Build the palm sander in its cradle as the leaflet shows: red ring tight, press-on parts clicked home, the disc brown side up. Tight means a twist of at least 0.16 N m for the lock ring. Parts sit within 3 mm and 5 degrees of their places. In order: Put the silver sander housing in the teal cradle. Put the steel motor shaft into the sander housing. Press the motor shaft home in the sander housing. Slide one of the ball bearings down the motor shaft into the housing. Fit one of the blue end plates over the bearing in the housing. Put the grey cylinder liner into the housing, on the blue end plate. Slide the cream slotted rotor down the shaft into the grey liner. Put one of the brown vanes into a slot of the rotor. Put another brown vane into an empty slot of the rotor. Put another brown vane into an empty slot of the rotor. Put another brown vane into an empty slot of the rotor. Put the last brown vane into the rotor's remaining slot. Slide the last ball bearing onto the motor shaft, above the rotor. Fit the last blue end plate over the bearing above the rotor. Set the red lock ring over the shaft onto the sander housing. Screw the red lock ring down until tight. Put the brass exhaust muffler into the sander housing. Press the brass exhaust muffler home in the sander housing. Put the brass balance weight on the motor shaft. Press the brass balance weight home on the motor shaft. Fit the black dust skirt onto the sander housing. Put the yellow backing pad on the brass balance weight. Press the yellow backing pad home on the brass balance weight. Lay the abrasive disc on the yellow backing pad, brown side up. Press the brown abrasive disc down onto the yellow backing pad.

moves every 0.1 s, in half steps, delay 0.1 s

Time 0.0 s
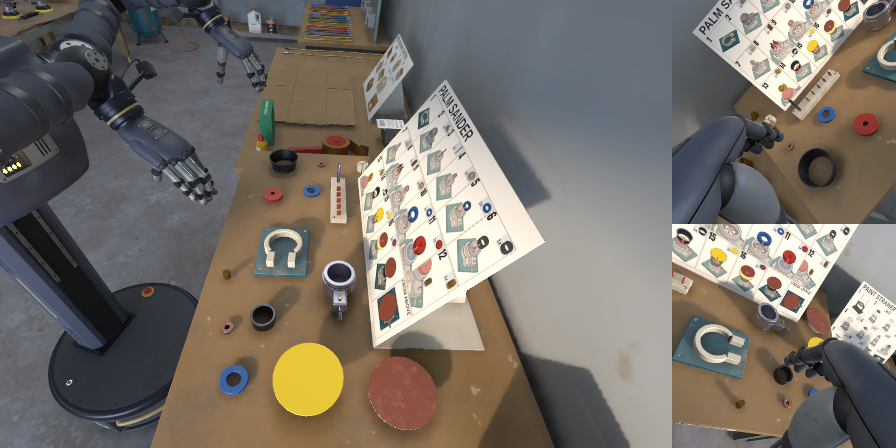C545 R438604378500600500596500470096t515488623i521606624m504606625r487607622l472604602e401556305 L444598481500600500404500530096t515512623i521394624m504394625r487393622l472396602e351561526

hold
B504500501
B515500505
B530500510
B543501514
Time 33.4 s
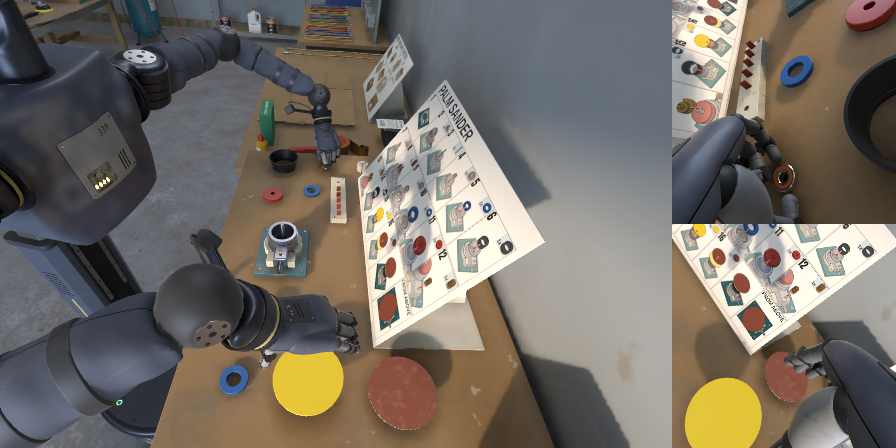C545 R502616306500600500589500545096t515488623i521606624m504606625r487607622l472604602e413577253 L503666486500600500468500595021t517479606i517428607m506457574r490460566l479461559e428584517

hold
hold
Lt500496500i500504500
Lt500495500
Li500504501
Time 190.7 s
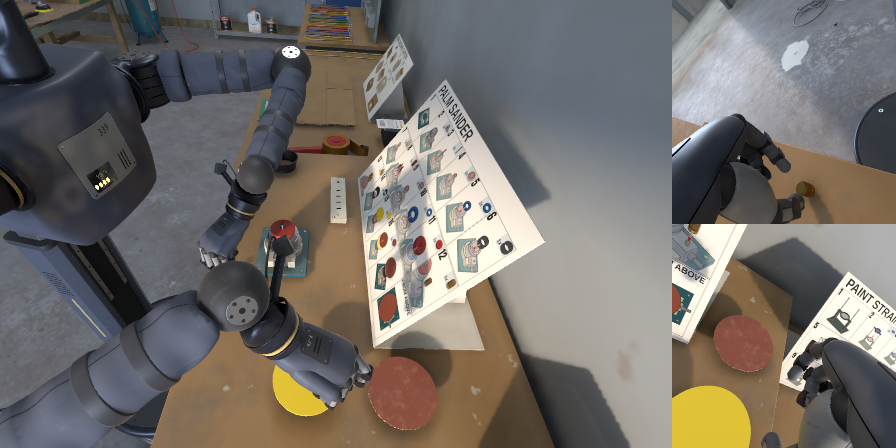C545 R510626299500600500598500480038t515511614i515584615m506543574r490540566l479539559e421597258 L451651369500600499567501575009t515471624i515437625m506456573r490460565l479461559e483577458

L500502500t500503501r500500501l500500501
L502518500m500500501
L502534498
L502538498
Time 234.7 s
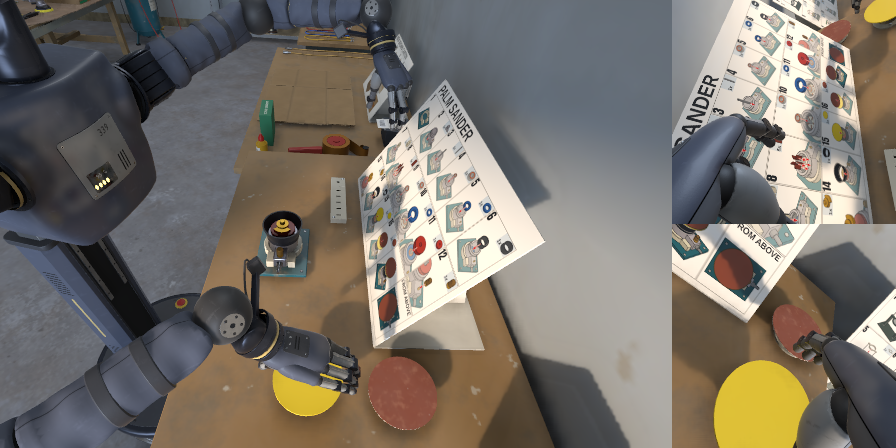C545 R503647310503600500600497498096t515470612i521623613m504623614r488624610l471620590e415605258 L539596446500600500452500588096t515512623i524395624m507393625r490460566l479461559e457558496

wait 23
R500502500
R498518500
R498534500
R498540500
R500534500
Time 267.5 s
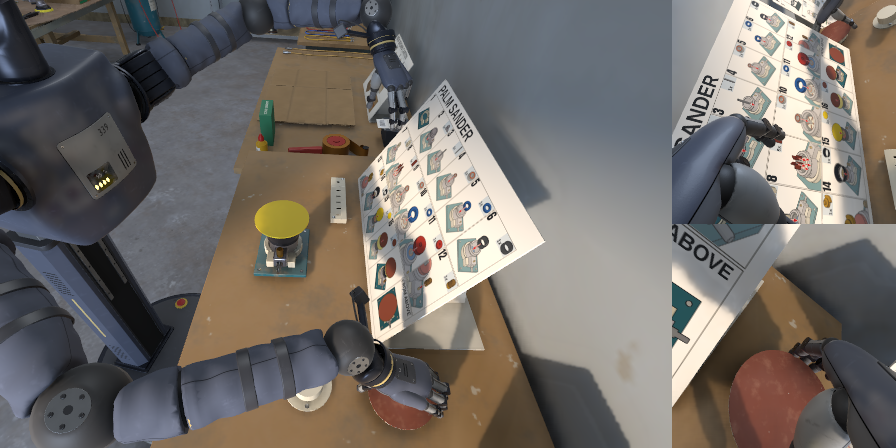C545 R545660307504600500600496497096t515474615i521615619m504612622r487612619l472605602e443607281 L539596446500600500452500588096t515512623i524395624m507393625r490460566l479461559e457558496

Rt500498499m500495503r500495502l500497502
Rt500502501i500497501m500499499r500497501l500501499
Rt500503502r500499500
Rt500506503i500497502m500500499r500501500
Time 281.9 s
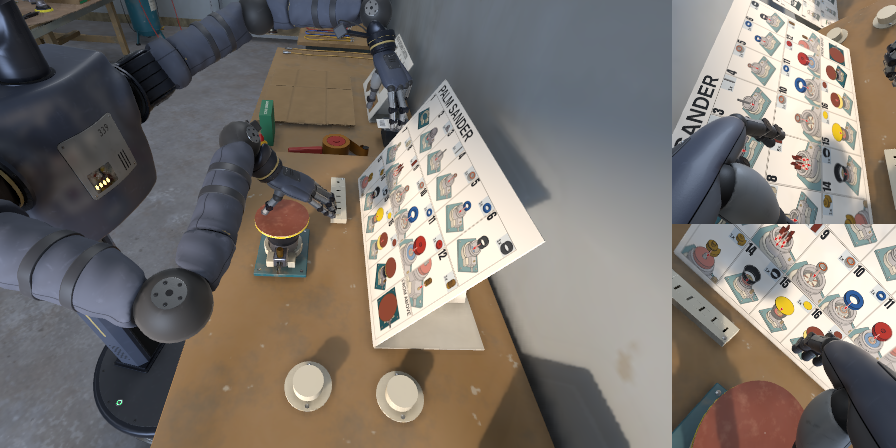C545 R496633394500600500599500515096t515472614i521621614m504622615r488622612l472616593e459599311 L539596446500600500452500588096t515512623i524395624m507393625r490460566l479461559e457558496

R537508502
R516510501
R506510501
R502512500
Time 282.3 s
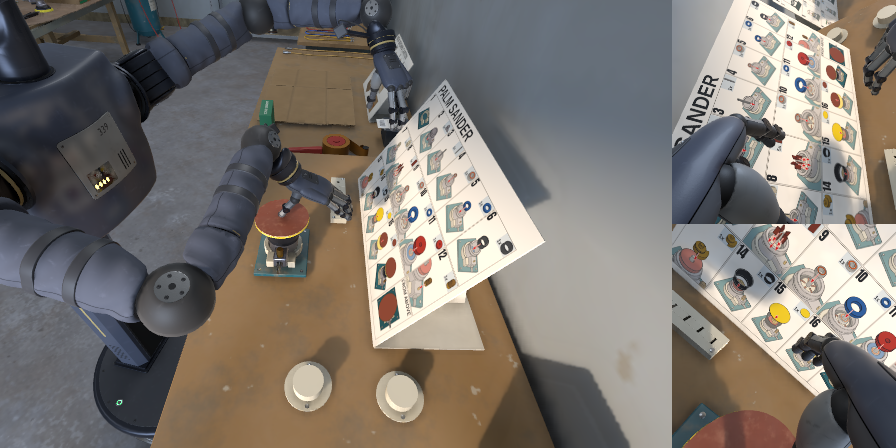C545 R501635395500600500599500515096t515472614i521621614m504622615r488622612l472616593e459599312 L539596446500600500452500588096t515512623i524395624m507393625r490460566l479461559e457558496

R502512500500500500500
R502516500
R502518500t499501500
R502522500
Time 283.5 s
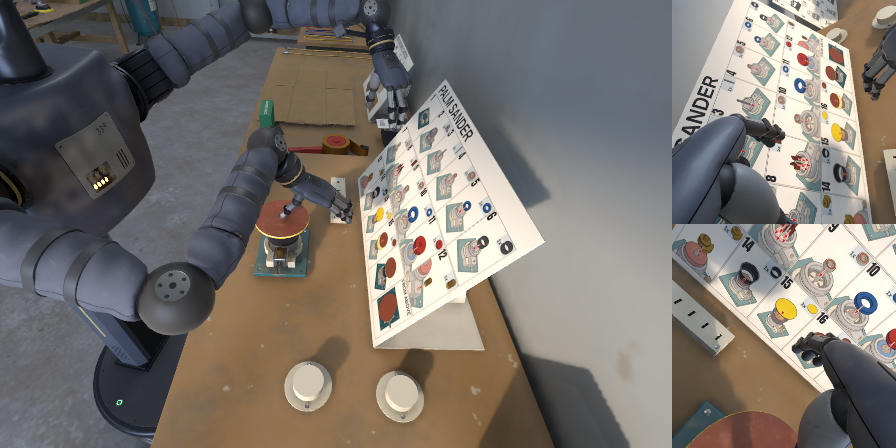C545 R501637395496600500599504516096t514472614i521621614m504622615r488622612l472616593e459600313 L539596446500600500452500588096t515512623i524395624m507393625r490460566l479461559e457558496

R500472498
R498464498
R496468499t501499499
R496482499t500498499
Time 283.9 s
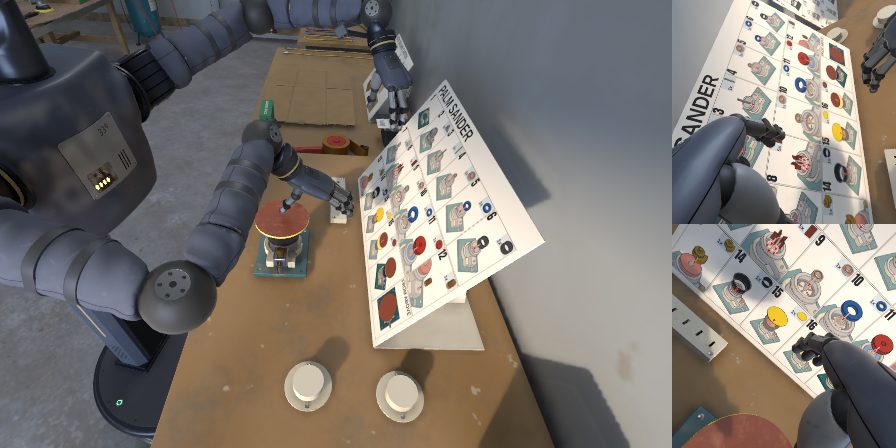C545 R501630394500600500599500515096t514473614i521621614m504622615r488622612l472616593e460598312 L539596446500600500452500588096t515512623i524395624m507393625r490460566l479461559e457558496

hold
hold
R500500500
hold
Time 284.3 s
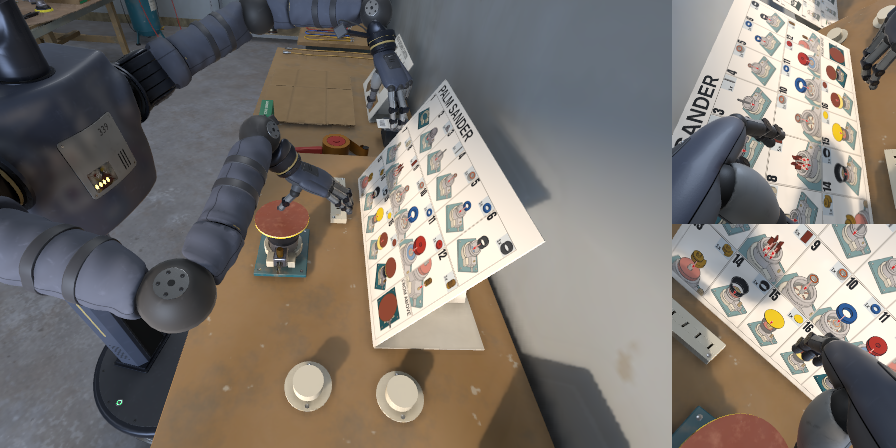C545 R500630394500600500599500515096t515472614i521621614m504622615r488622612l472616593e460597312 L539596446500600500452500588096t515512623i524395624m507393625r490460566l479461559e457558496

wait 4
R500482498t500495496i500506495m500506495r500506495l498506494e504480497
R498466490t500492493i500508493m500509493r500509493e503476493
R495462460500504500500t500493493e497480468
R491470424500508500500l499505494
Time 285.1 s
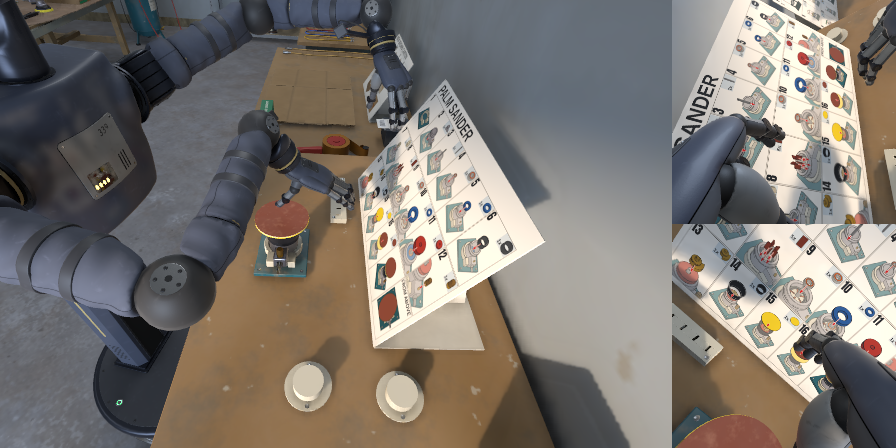C545 R500624391500600500599500514096t515465608i522628608m504630609r488630606l470622587e460594309 L539596446500600500452500588096t515512623i524395624m507393625r490460566l479461559e457558496

R490482392500512500500m500501499
R487494374500514500500
R484500369500514500500
R484500369500514502500e440498398
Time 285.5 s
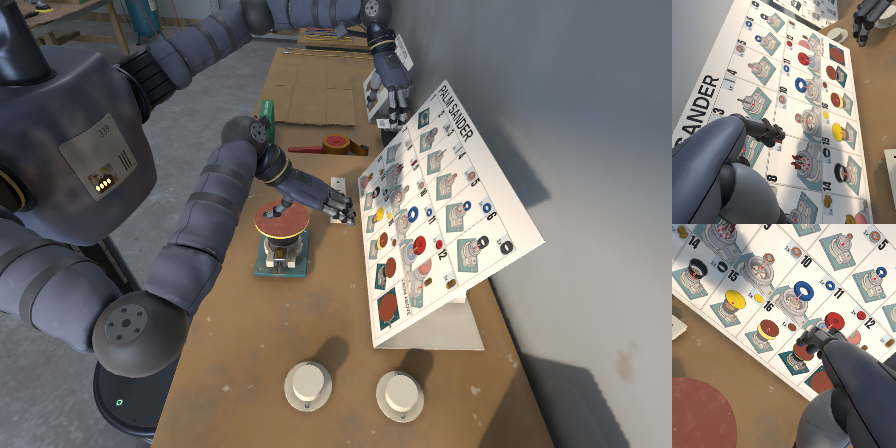C545 R498622369501600500600499506096t515464606i521629607m504631608r488631605l469625583e451595288 L539596446500600500452500588096t515512623i524395624m507393625r490460566l479461559e457559496

R487500370498514502500
R487498370498514500500
R485500371500516500500
R484500369500516502500
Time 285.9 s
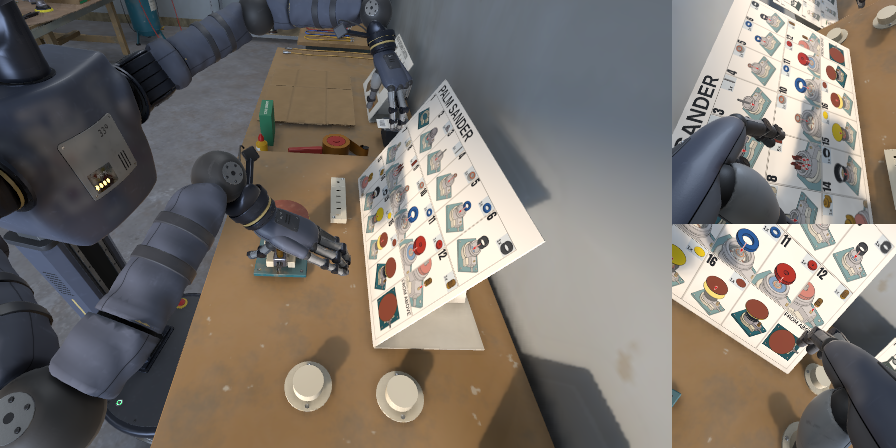C545 R494622337501600500600499494096t515464606i521629607m504631608r488631605l469625583e435595268 L539596446500600500452500588096t515512623i524395624m507393625r490460566l479461559e457559496

R487500370500514502500e407490428
R487498374498514500500e409484438
R487502387498512500500
R488510407500510500500
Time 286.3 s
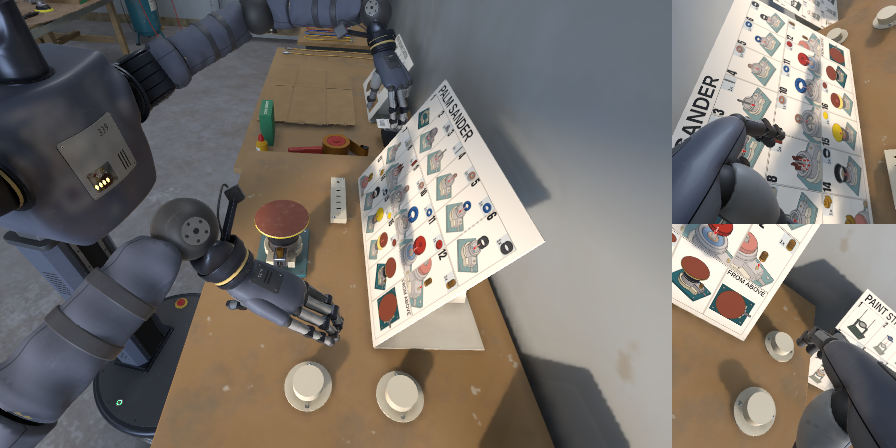C545 R491622311500600500599500484096t515464606i521629607m504631608r488631605l469625583e415593255 L539596446500600500452500588096t515512623i524395624m507393625r490460566l479461559e457558496

R494520442500506500500
R498528478
R499520496
R500508500
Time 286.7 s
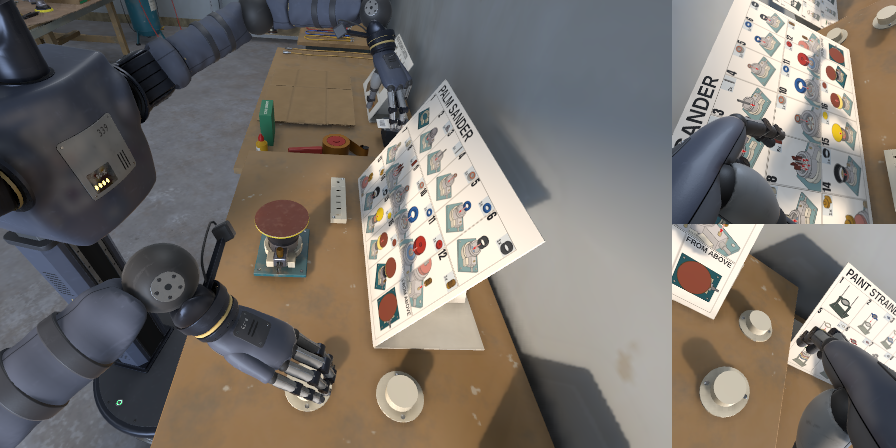C545 R490626303500600500598500481096t515464606i521629607m504631608r488631605l469625583e409594252 L539596446500600500452500588096t515512623i524395624m507393625r490460566l479461559e457558496

hold
hold
hold
hold
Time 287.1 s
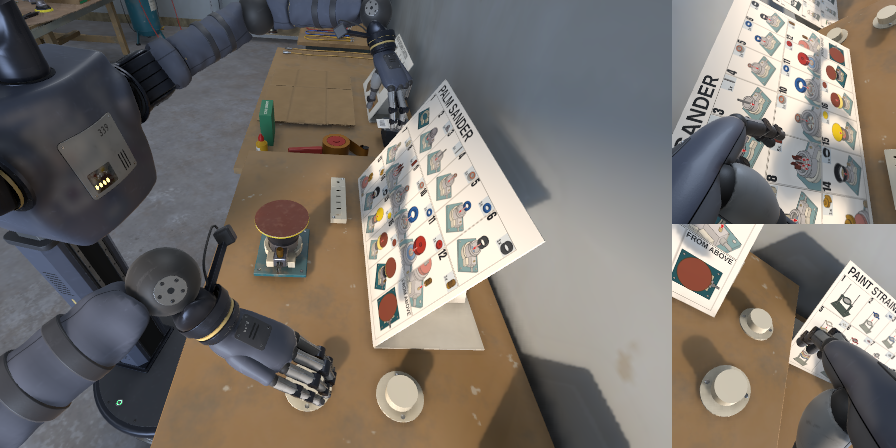C545 R490627303500600500598500481096t515464606i521629607m504631608r488631605l469625583e409594252 L539596446500600500452500588096t515512623i524395624m507393625r490460566l479461559e457558496

hold
hold
hold
hold
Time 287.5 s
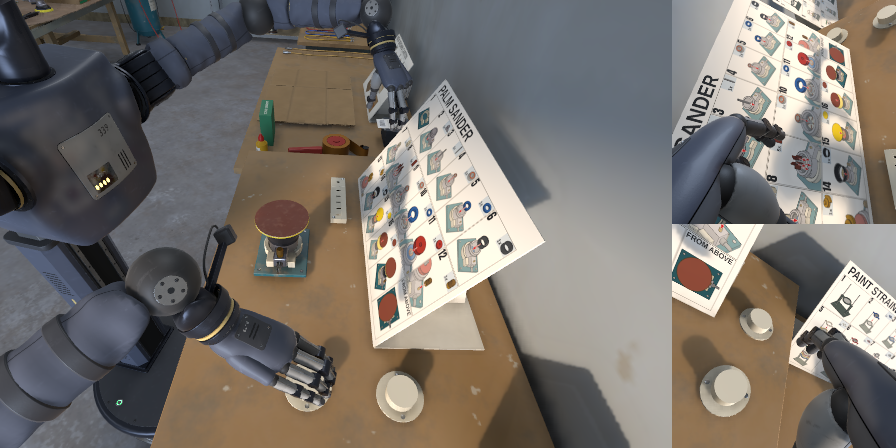C545 R490627303500600500598500481096t515464606i521629607m504631608r488631605l469625583e409594252 L539596446500600500452500588096t515512623i524395624m507393625r490460566l479461559e457558496

hold
hold
hold
hold
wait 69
done
